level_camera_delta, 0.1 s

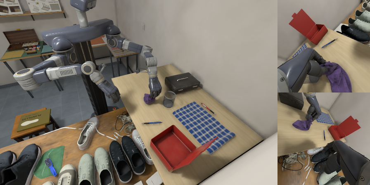R -156 585 570, 0 100 0, 93 0 -36, 40, tips 15 20 124, 21 75 126, 4 74 125, -13 75 121, -28 77 109. L 107 635 641, 1 100 0, -24 0 97, 0, tips 15 -36 125, 21 -50 126, 4 -49 125, -12 -47 122, -28 -49 110. Base. Camera 722, 1 68 73, 100 -2 0

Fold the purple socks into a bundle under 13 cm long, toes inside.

R500500500500500500501t500500500i500501500m500501500r500500500l500500500 L490504532500516501500t503469486i498518492m500508496r500500500l500500500 B500500500
